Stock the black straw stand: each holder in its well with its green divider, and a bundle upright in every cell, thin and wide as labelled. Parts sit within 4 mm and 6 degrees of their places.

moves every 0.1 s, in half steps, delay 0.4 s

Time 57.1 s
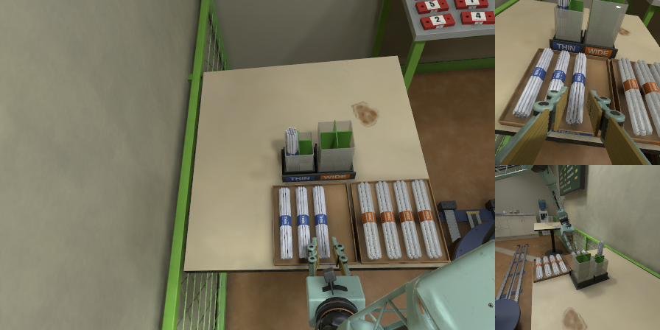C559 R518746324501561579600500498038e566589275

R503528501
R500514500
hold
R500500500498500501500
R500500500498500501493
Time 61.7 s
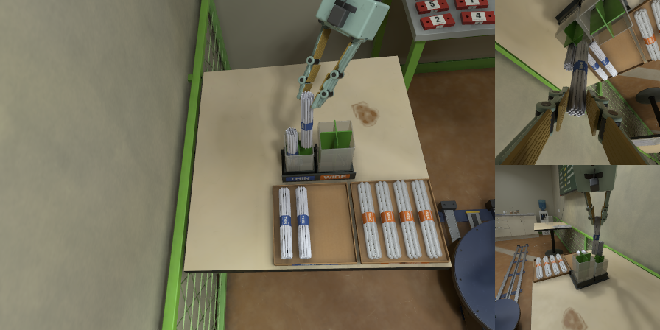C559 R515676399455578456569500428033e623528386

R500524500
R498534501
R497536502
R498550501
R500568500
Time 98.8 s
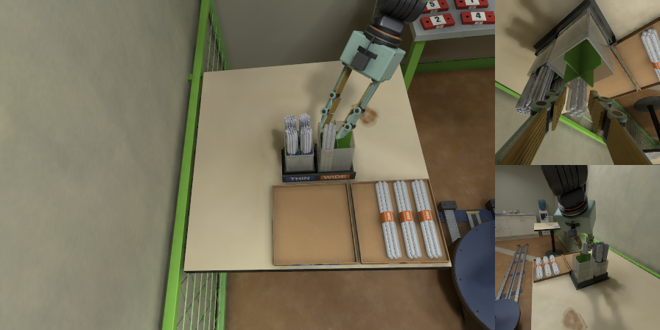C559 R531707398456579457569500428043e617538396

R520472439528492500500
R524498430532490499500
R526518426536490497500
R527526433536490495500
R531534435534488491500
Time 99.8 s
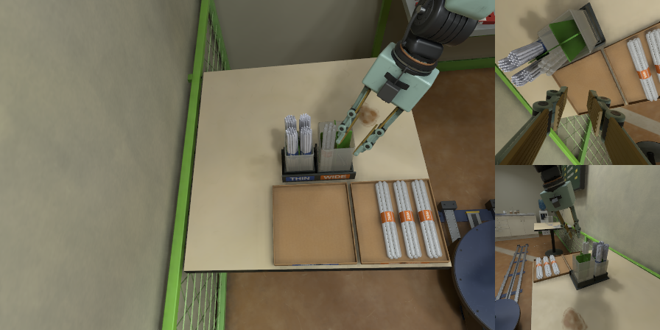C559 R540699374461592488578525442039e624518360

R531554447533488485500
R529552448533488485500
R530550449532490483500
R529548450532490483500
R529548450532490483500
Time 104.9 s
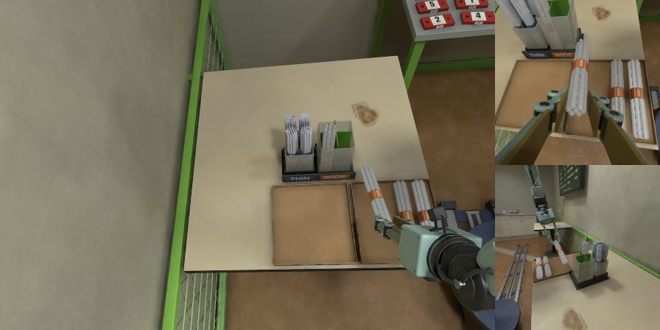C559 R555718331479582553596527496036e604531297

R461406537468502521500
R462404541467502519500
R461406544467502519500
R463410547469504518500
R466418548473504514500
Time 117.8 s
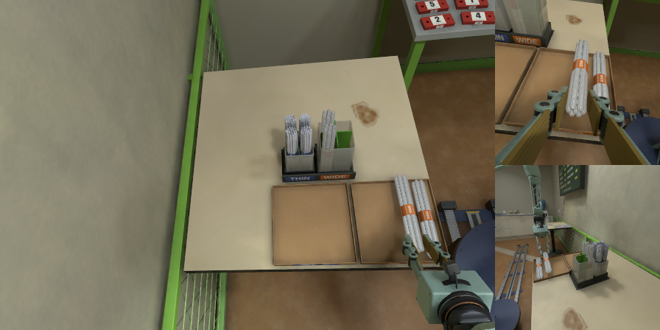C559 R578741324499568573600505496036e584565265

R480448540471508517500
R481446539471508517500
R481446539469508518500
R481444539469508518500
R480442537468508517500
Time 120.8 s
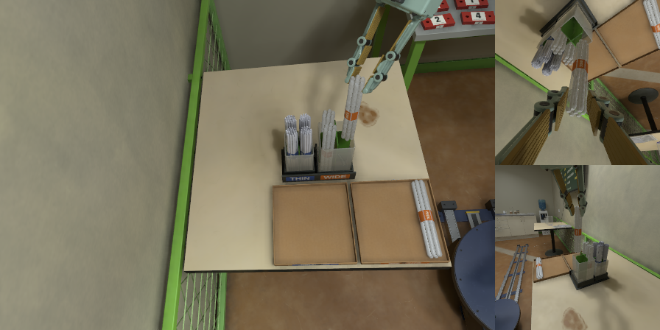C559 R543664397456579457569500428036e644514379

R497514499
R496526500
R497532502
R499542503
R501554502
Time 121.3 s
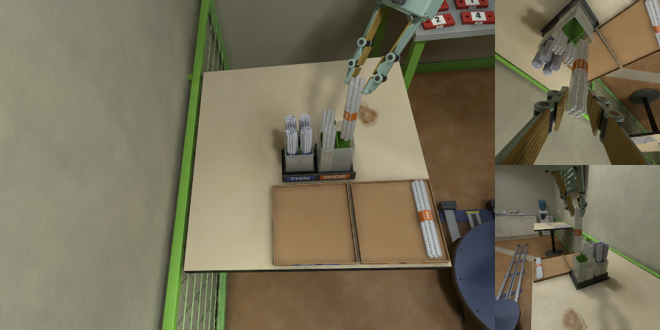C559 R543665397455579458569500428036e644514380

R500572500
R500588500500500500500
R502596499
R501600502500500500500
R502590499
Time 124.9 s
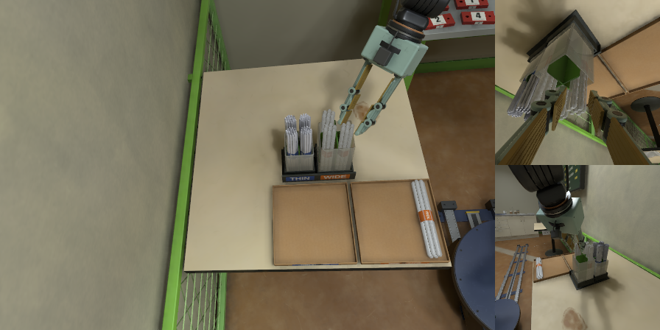C559 R545705400455578457569500428043e625533399

R549520441537488488500
R539532437537488485500
R536536435535488484500
R533540434534486482500
R531540435534486482500
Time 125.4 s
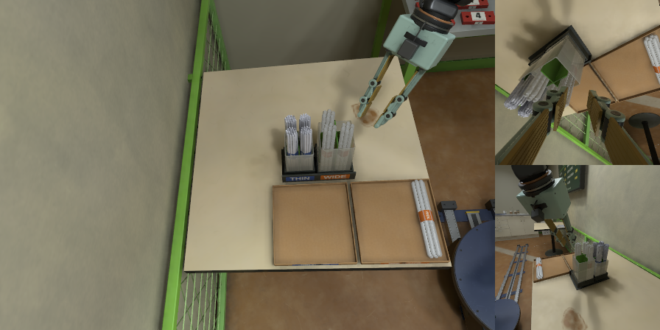C559 R558700395460587471573511432039e633521383

R529540439532486483500
R529540439529486483500
R526540443529488485500
R526540443529488485500
R525540444527488486500
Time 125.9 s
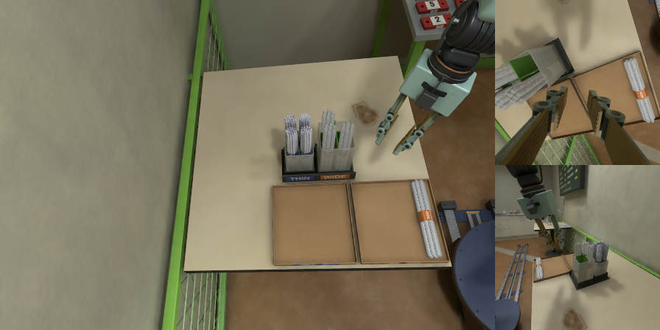C559 R567709378474596496582520447039e626518361

R524540446527488486500
R523536449527490486500
R524534446527490486500
R526532445526490485500
R527532447526490485500
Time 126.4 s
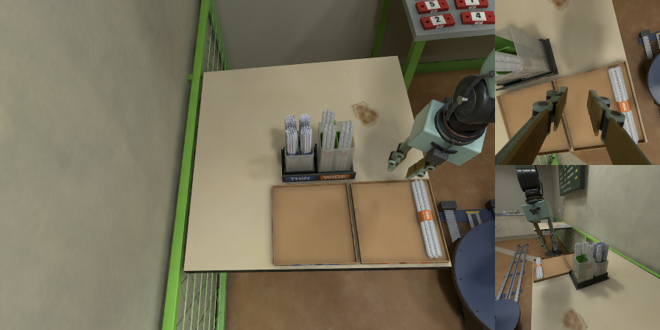C559 R573719363485597520590522462039e611523339

R527532447526490485500
R526532445527490486500
R526530443529490485500
R528532442529490485500
R528532442528490484500
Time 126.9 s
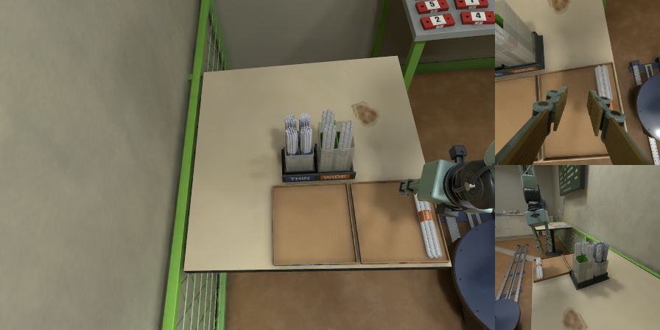C559 R579728349493590542596518476039e596535311

R529534439529490483500
R529536439529490483500
R528536442529490485500
R520534456522492489500
R511532472514496492500
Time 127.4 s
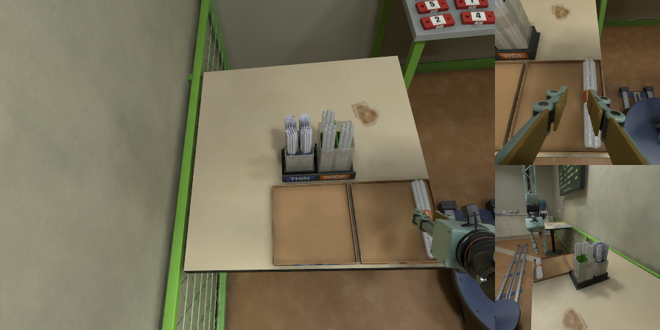C559 R587736333499576564599509490039e587556275

R507524489
hold
hold
hold
R500502500500500500500
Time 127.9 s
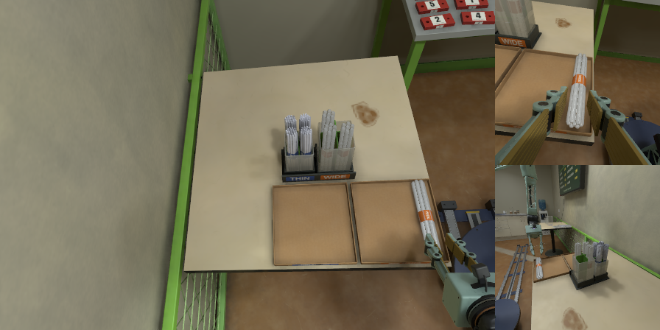C559 R592745321502561579600500498039e585576251

R499512498
R499524498
R499530498
R499532498
R499532498
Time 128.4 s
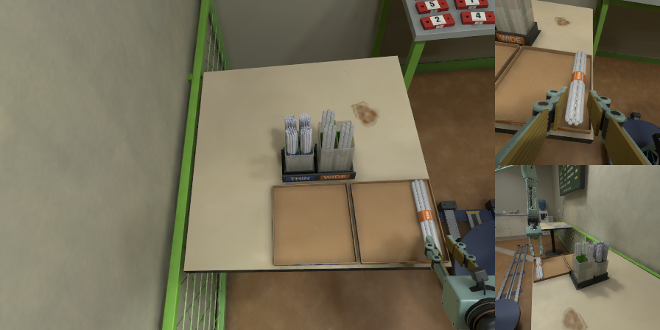C559 R592746321502561579600500498039e585577251

R500526500
R500514500
R500504500
hold
R500500500500500500495
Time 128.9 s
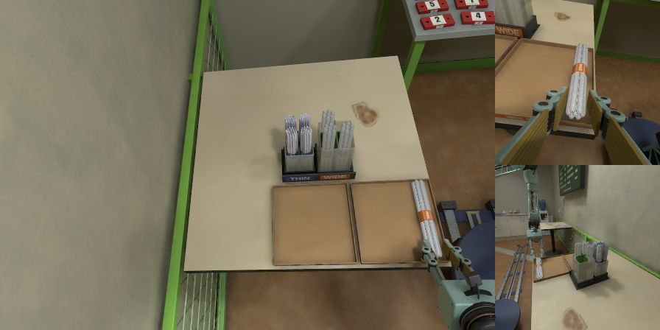C559 R592754321502561579600500497039e581585248

hold
hold
hold
hold
R500500500500500500497
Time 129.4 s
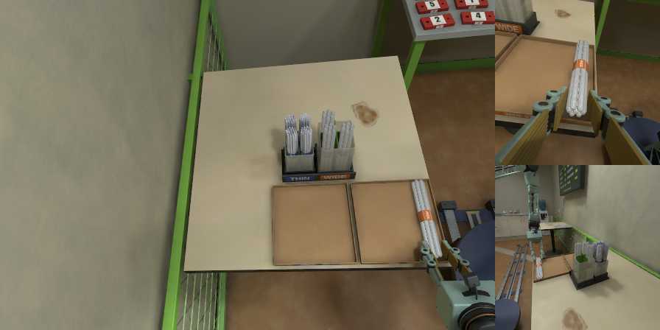C559 R592755321502561579600500498039e581586248

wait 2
R500484500
R499466503498500501500
R493446511493502504500
R484434524488504507500
R472432542481506511500
R464438556474506515500
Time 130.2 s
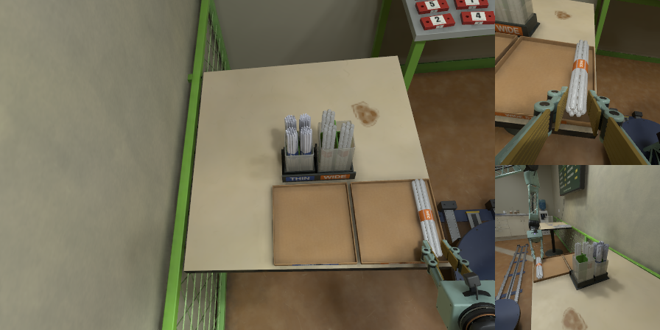C559 R592751321502561579600500498036e583582249

R459446564471508517500
R462450565471508517500
R461454563473508518500
R463456559473508518500
R466456557473508518500
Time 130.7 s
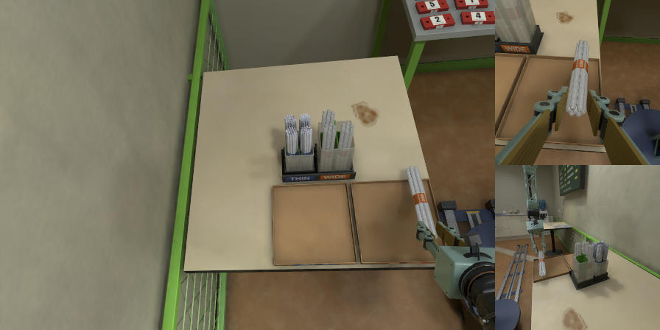C559 R584735333498576565599511491036e589553279

R467454559475508520500
R470452555475506520500
R473450553475506517500
R476450554474508515500
R479448554474510515500
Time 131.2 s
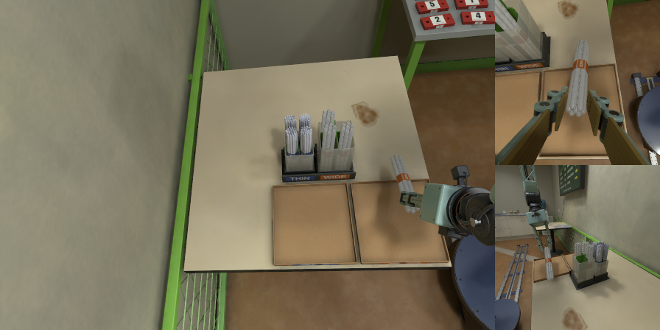C559 R575723349489589544595522479036e602530314

R482444555474510515500
R484442551474508515500
R487442552476508514500
R487440552475510513500
R484438551475510513500
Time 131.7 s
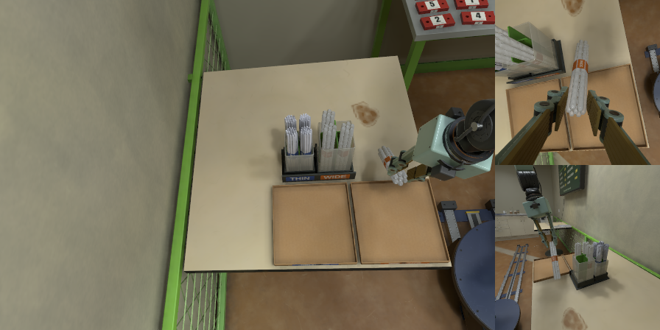C559 R569709363478595522589529465036e622516339

R486438550477510512500
R483434550476510510500
R480428556473512509500
R474420566469512511500
R473418567468510509500
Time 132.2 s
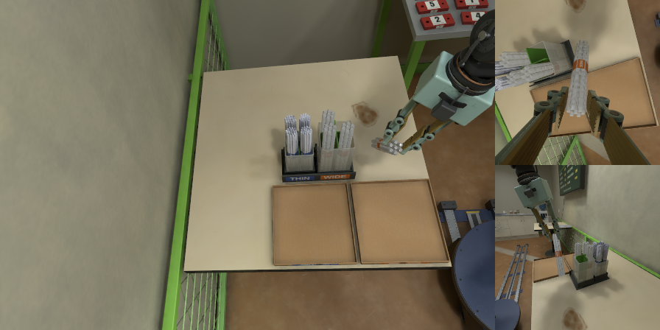C559 R565694377468595501582529451036e641508355

R467420570467510508500
R457428572467510503500
R448438570467510503500
R434458562467510503500
R433476551471508506500
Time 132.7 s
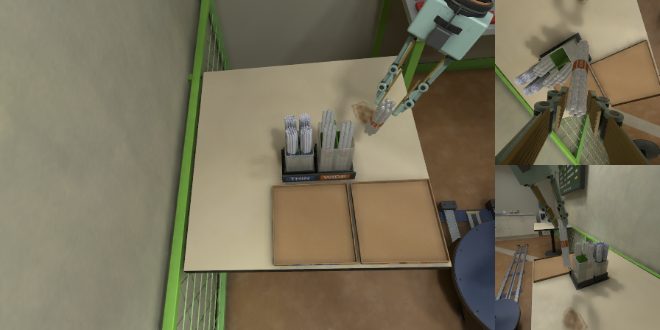C559 R559673394461590479575518436036e653506366

R443498534479506508500
R464510517488504507500
R481510504
R490506499499502505500
hold
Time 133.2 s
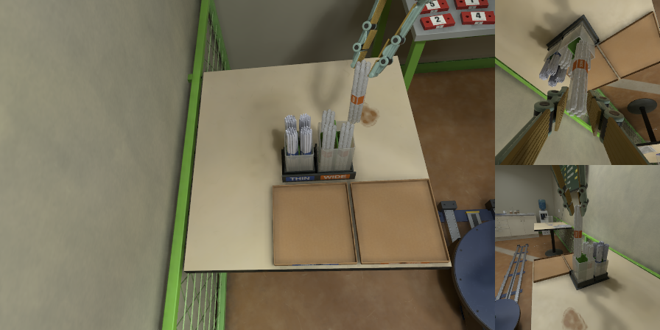C559 R546663409459581459570500428036e645515384

hold
hold
R499504498
R499512498
R498522497502500499500
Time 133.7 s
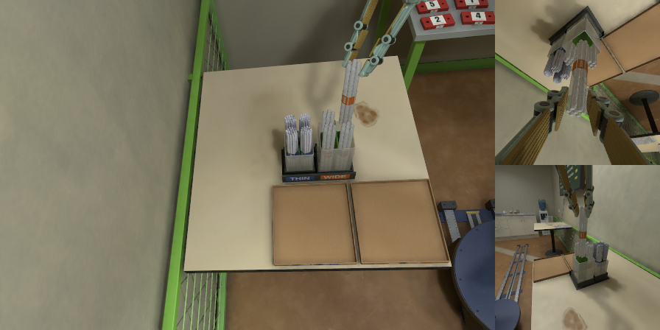C559 R543664410456579457569500428036e644517386

R498528497
R497534495
R497546499
R498560501
R500580500
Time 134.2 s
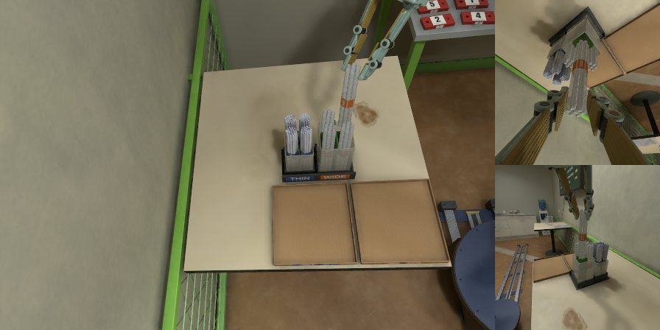C559 R543668409456579458569500428036e642518387

R503594501
R503600501
R503596501
R502584499
R501568502
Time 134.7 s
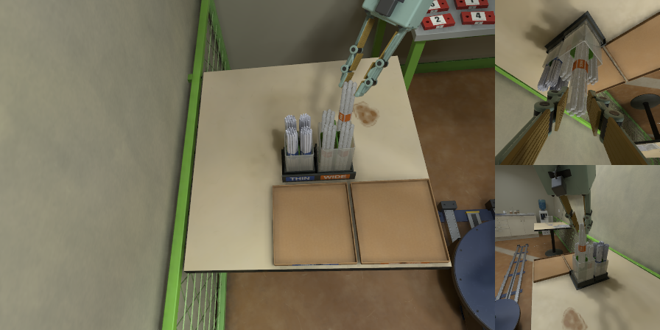C559 R543686409456579458569500428036e633526395

R501546502
R500532500
R500516500
hold
hold
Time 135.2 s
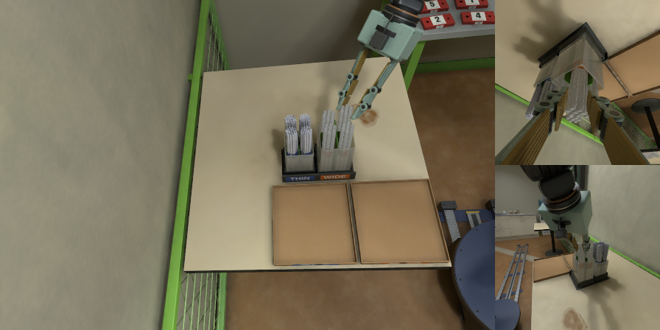C559 R543707409456579457569500428036e624538404

hold
hold
hold
R500502500500500500507
hold
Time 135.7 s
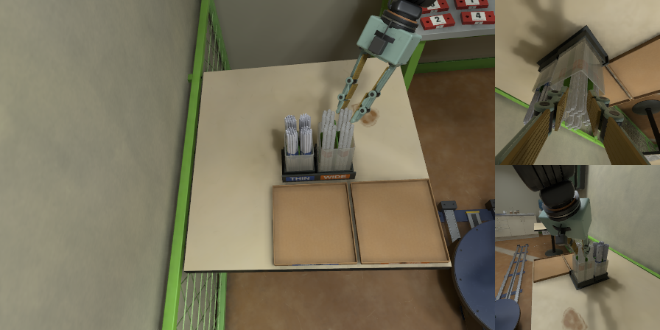C559 R543709409456579458569500428036e623539405

hold
hold
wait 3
R508488505
R514474512
R524458521
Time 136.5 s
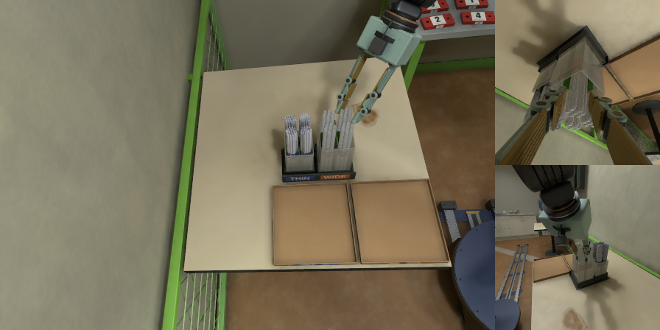C559 R543709409456579458569500428043e623539405

R528446528
R529428529
R527414526499500498540
R523412523499500498540
R520418518500498500540
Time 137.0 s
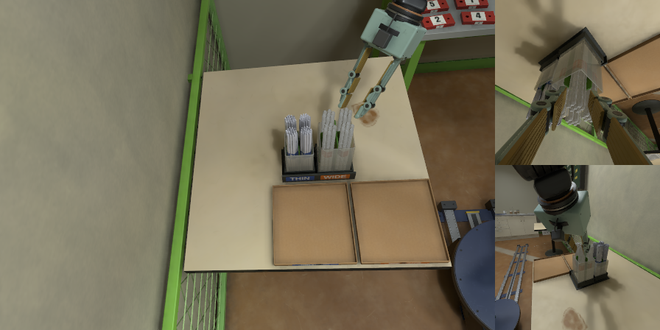C559 R547703413456579458569500428043e630534404

R513440513500498500539
R508462509
R503482505
R501494502
hold
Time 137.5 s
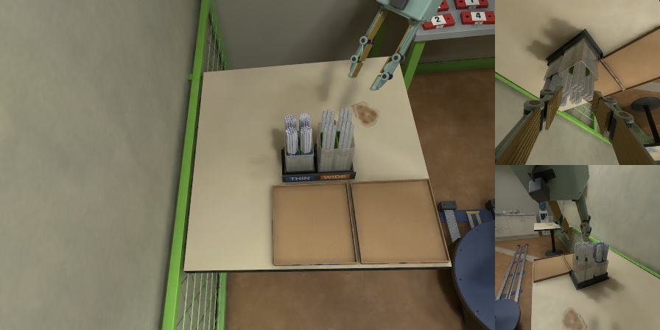C559 R553681419455580459569501427072e642522397

hold
hold
hold
hold
hold
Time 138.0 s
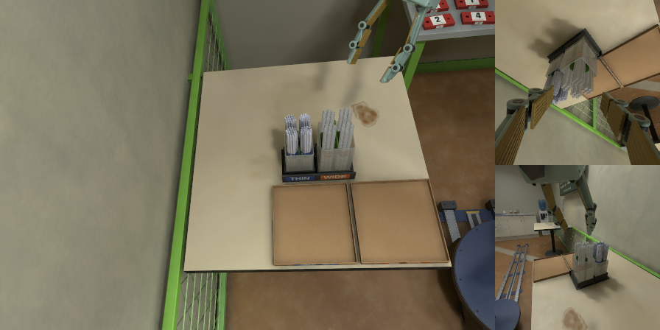C559 R554677420456580458569500428090e644522396

hold
hold
hold
hold
hold
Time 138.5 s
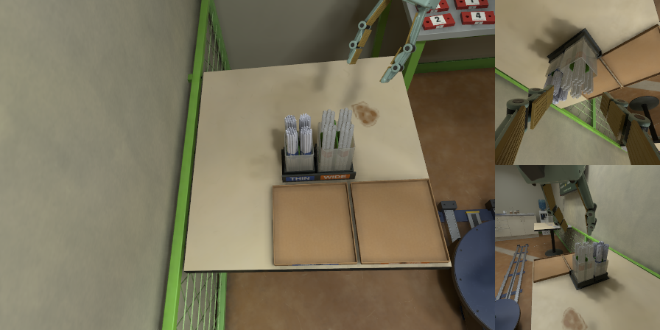C559 R554677420456579458569500428090e644522396

hold
hold
hold
hold
hold
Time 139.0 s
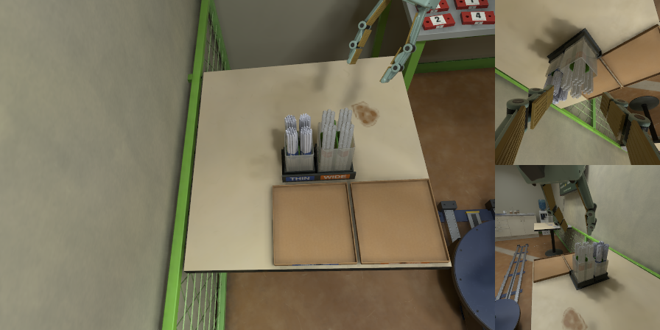C559 R554677420456579458569500428090e644522396

done
